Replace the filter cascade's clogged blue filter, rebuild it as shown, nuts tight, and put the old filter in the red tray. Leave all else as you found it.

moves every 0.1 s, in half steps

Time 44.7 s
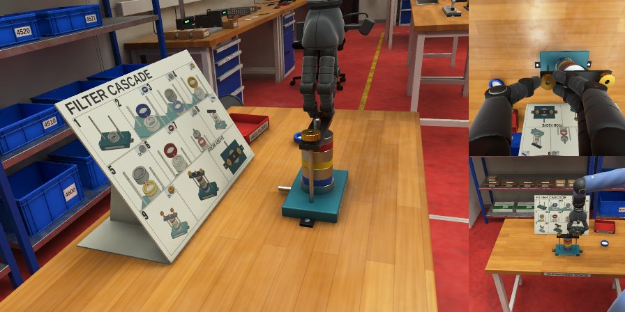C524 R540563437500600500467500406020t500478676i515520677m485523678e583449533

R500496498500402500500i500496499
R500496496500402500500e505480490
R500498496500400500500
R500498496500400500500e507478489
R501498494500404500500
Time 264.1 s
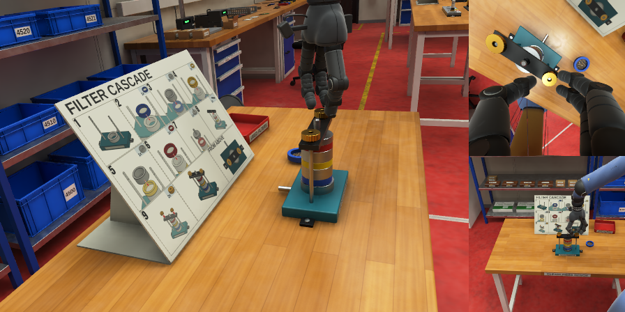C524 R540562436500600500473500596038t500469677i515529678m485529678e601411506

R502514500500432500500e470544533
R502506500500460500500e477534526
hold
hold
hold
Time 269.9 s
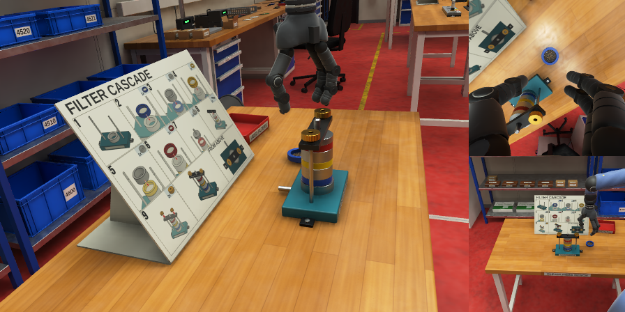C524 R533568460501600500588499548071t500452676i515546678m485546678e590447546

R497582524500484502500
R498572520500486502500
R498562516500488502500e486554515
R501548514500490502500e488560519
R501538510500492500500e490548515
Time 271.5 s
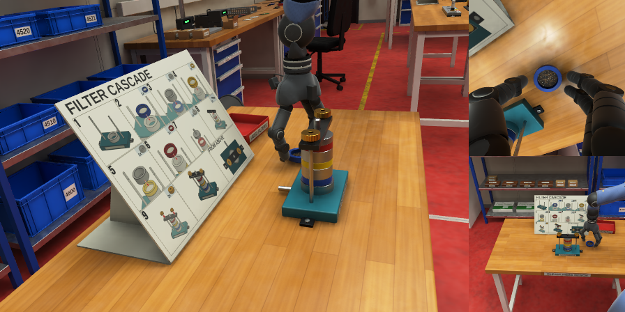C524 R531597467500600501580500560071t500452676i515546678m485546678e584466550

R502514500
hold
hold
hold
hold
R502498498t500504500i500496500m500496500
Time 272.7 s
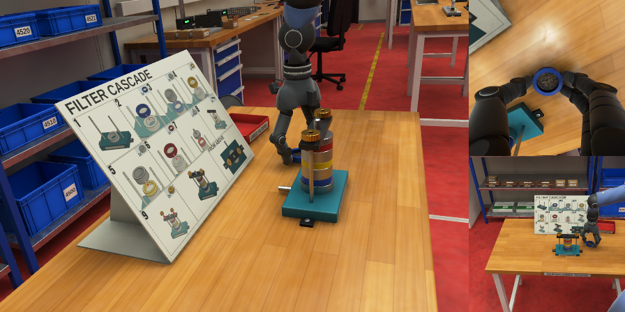C524 R531600467500600500580500560051t500463677i515536678m485536678e584467550

Rt500510497
R502494498t500511498i500492499m500492499
R502482498t500510498m500491498
R502468500500498500500
R499454510500496500500
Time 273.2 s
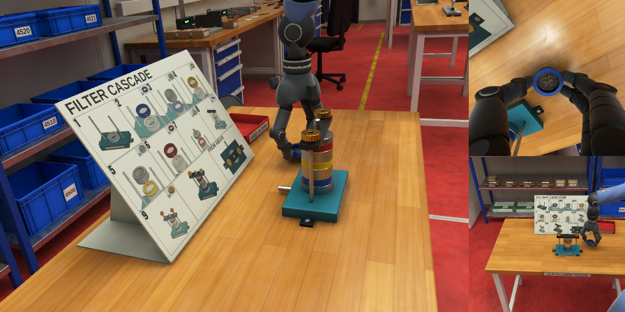C524 R531596467500600500579500561049t500464676i515536678m485536678e585466550

R495446526500494500500
R488452553500488500500e526476535
R482466577500482500500e530482543
R467476589500478500500e526492541
R450478591500476498500e519500532
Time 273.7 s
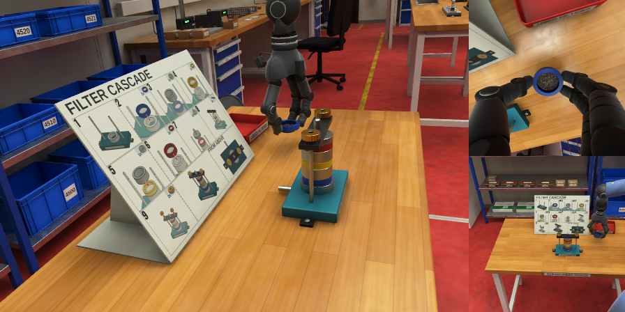C524 R526587483500600500571501571049t500464676i515536678m485536678e592460560

R435478584500476500500e507522525
R425480579502478500500e499524512
R424482572502480500500e492514495
R425480564502480502500e490500483
R436482556502482502500
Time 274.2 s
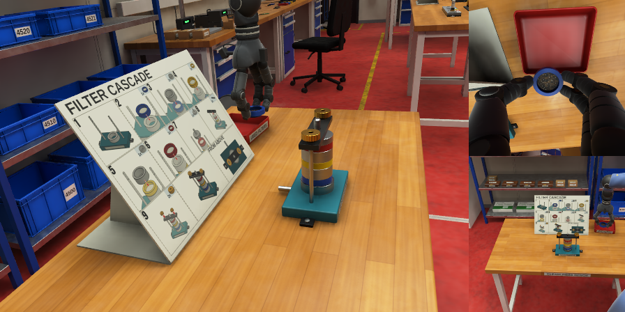C524 R506582504501600499555500584049t500464676i515536678m485536678e593462563

R447484549502486502500
R458486540502490502500
R465488530502492502500
R476490520502494502500
R487494511502496500500
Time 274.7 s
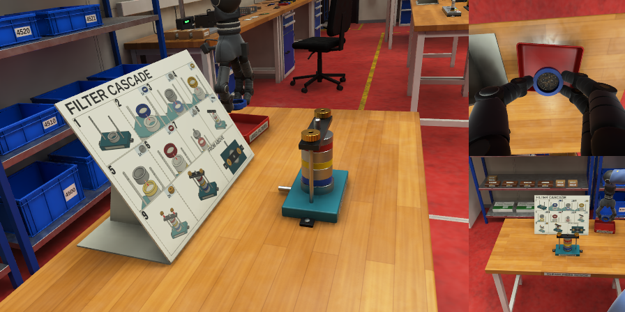C524 R495580514500600499546500589049t500464676i515536678m485536678e591461559

R496496504
hold
R504496498500500502500
R504496498
hold
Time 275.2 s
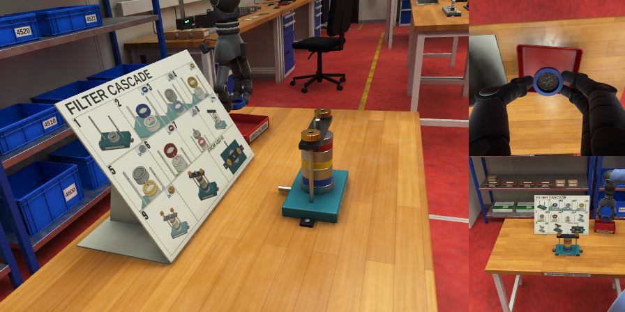C524 R494580515500600500545500589049t500464676i515536678m485536678e591461559

hold
hold
R502496498
hold
R502496498
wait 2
R504506498
R504518500
R506534503
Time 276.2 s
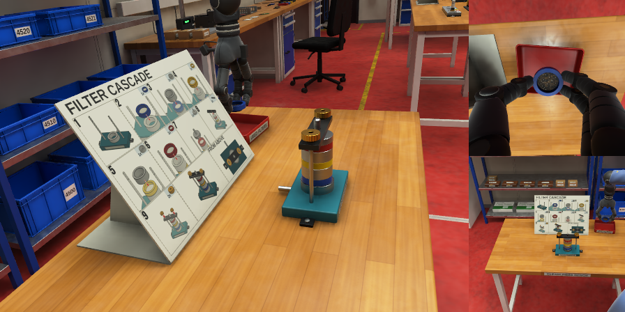C524 R494582515500600500545500589049t500464676i515536678m485536678e590462559

R506546503e488544503
R504550500e486552503
R504548498500498500500e486546499
R504540498e488538497
R504530496
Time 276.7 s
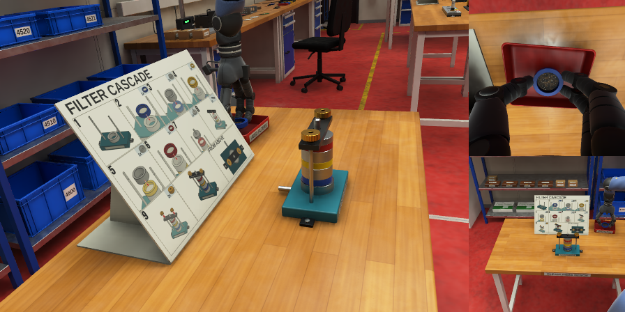C524 R494595516501600500544500590049t500464676i515536678m485536678e588472560

R502518496
R502512498
hold
hold
hold
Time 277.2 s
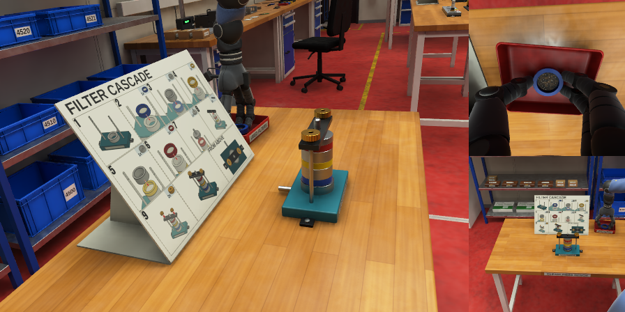C524 R494599515500600500544500590049t500464676i515536678m485536678e588474560

hold
R502496498500498500500t500505499i500496499m500496499
R502496498500496500500t500499500i500499500m500499500
R504496498500500500500t500499500i500502500m500501500
R504492498t500498500i500503500m500503500
R502482498502502500500t500497500i500504500m500504500
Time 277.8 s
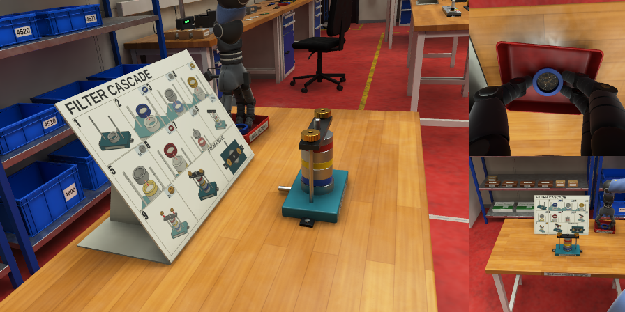C524 R495598515500600500544500590053t500462676i515537678m485538678e588474560

R502470498t500492500i500508500m500508500
R502452498500502500500t500491500i500508500m500508500
R502436498
R502416498500500500500
R502404498
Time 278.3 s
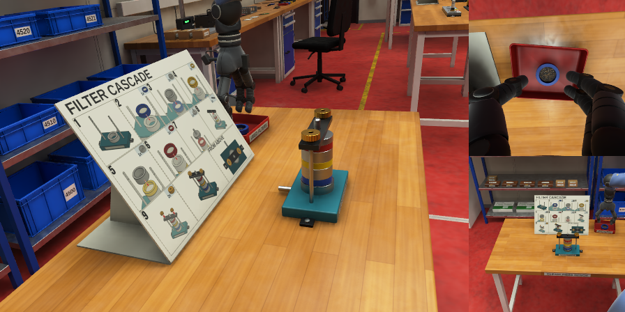C524 R494585515500600500545500589071t500453676i515546678m485546678e590467561

R506404497e509456491
R511412495
R515422492
R519434492
R521450492
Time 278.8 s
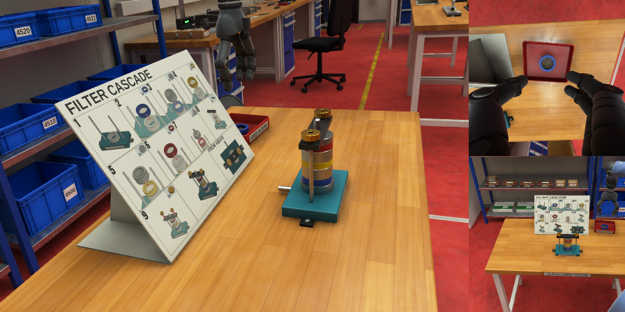C524 R497565515500600500545500589071t500452676i515546678m485546678e594456562

R521462492
R515472494
R511480495
hold
R504496496
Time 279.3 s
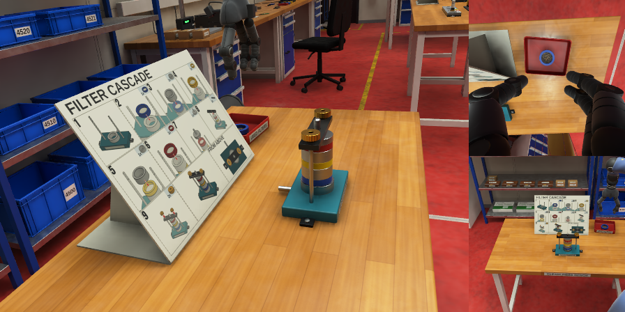C524 R500557513500600500545500589071t500452676i515546678m485546678e596453563

hold
hold
hold
hold
hold
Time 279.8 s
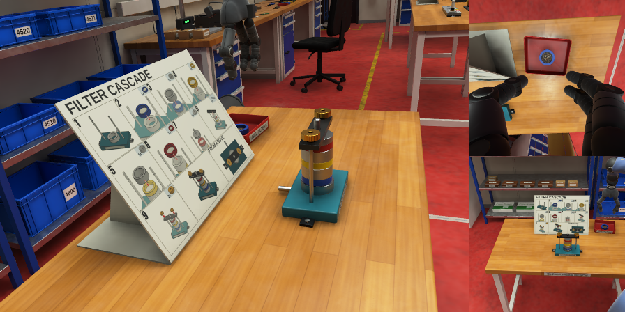C524 R500557513500600500545500589071t500452676i515546678m485546678e596453563

hold
hold
hold
hold
hold
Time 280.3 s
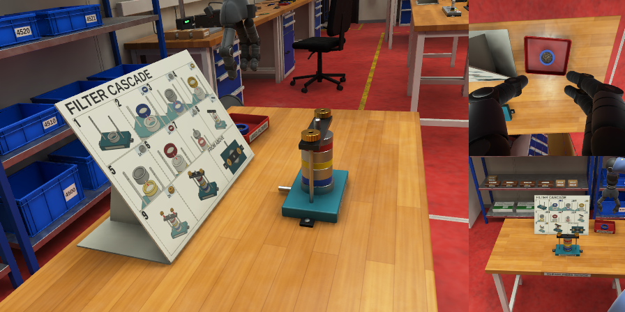C524 R500557513500600500545500589071t500452676i515546678m485546678e596453563

done
